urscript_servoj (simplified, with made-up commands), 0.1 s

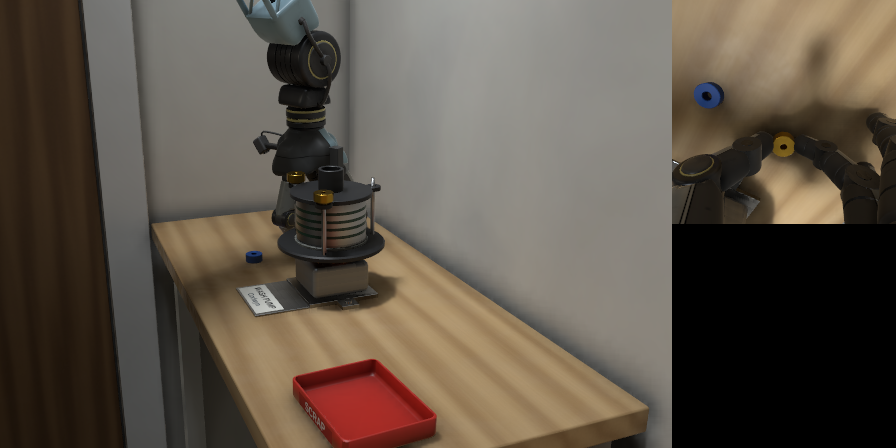R joints -8 37 -1 110 2 31 -9, 689 78 30, 3 1 -100, 97 26 4, 19, tips 0 -23 175, 30 94 177, 0 20 178, -30 94 177. Torso joints 517. Camera 51 -839 409, 57 76 -31, 80 -60 0
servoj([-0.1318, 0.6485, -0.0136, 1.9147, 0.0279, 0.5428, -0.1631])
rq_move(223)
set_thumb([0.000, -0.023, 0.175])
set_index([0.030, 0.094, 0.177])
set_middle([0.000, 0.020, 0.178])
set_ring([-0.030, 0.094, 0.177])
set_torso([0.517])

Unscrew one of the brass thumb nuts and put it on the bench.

servoj([-0.1321, 0.6522, -0.0135, 1.9145, 0.0280, 0.5394, -0.1630])
rq_move(247)
set_thumb([0.000, -0.009, 0.170])
set_middle([0.000, -0.001, 0.169])
